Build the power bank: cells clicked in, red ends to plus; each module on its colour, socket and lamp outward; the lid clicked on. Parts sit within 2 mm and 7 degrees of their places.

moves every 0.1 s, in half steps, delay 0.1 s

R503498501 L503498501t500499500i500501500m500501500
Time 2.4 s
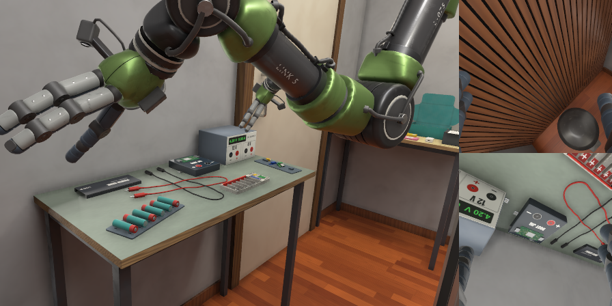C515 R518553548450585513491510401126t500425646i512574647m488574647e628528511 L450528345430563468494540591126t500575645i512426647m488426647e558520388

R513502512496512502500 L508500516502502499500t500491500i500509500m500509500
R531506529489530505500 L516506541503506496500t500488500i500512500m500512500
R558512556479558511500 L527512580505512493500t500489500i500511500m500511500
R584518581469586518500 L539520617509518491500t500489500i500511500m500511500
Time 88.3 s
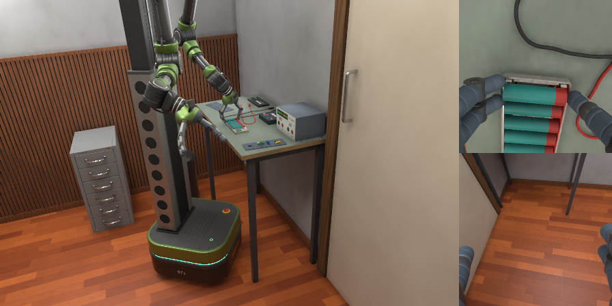C526 R472611492541565436416500446126t500425646i512574647m488574647e433565604 L493658681499600500595501533064t500542645i512460646m488459646e436552732

hold
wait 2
L499496499
L494480497
L488464495
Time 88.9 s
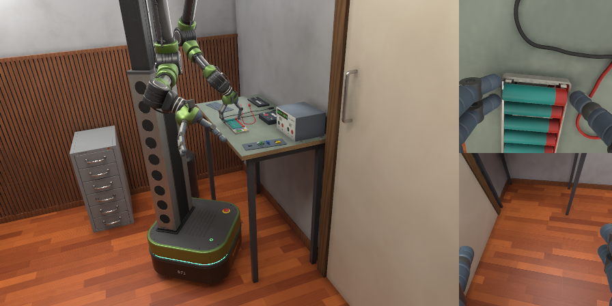C526 R472611492541565436416500446126t500425646i512574647m488574647e433565604 L493658681499600500595501533071t500545645i512457646m488456646e436552732

L472464489
L457476485
L447490482
L452504484500500497500
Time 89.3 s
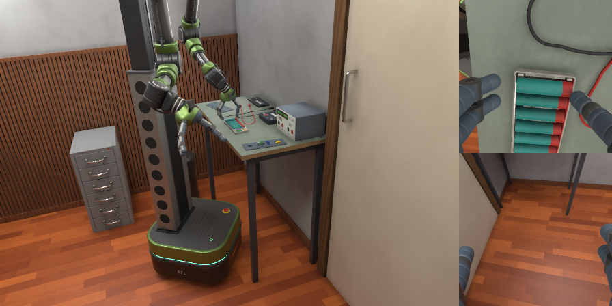C526 R472611491541564436416500446126t500425646i512574647m488574647e433565604 L490654680499600500595501533071t500545645i512457646m488456646e444550739

L463518488
L475526491
L487530494
L491532498
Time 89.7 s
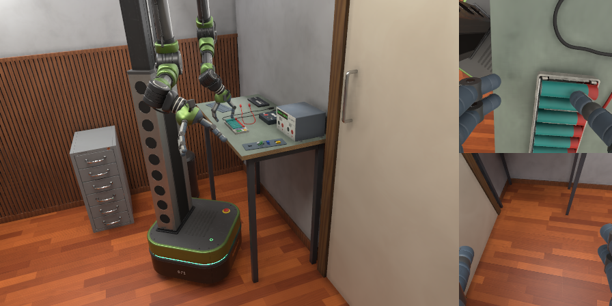C526 R473611492541565435416499446126t500425646i512574647m488574647e433565604 L484655678501600500594500533072t500546645i512457646m488456646e465551743

L494534497500502503500t500497501
L496532499
L496528499t500496502
hold
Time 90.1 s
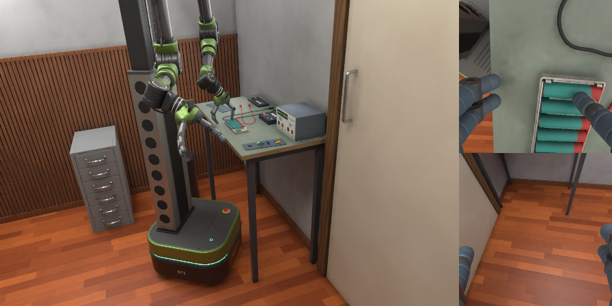C526 R472611491541564436416500446126t500425646i512574647m488574647e433565604 L483657677504600501594496533074t500547644i512457646m488456646e469552741

hold
L496504499t500496502
L494482500t500496503
L493462499t500496503
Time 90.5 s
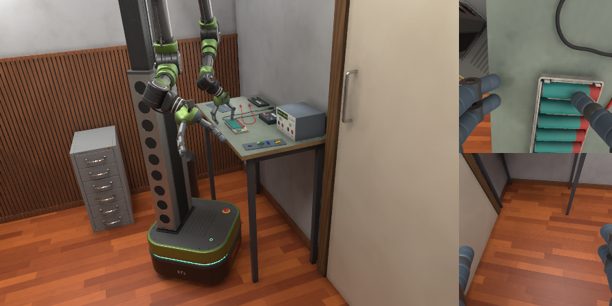C526 R472611492541564436416500446126t500425646i512574647m488574647e433565604 L484657677505600502594494533072t500546644i512457646m488456646e471553740

L494450497
L494456500t500500499
L496474502t500502498
hold
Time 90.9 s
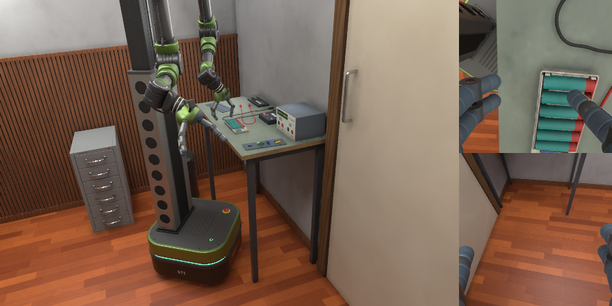C526 R473611492541565435416499446126t500425646i512574647m488574647e433565604 L483652677501600500595499532069t500543647i512457646m488456646e467550744

hold
Lt500501500
hold
hold
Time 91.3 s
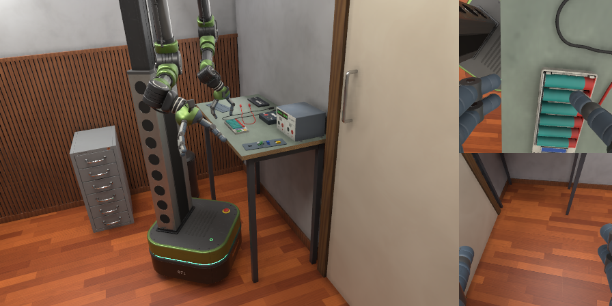C526 R472611492541564436416500446126t500425646i512574647m488574647e433565604 L483650677500600500595500532071t500545645i512457646m488456646e466550745

Lt500505501i500495501m500495501
Lt500514502i500485502m500486502
Lt500522502i500477502m500480502
Lt500522500i500478500m500475499
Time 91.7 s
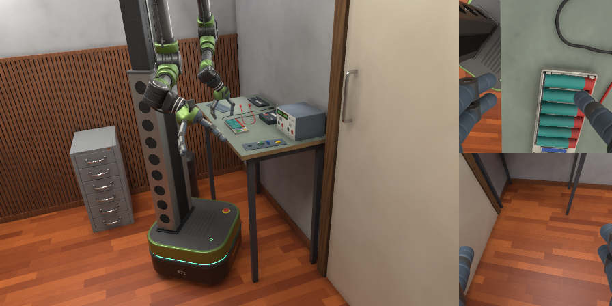C526 R472611492541565436416500446126t500425646i512574647m488574647e433565604 L483650677500600500595500532081t500550647i512452647m488452648e466550745

Lt500518498i500482498m500481498
Lm500489498
hold
hold
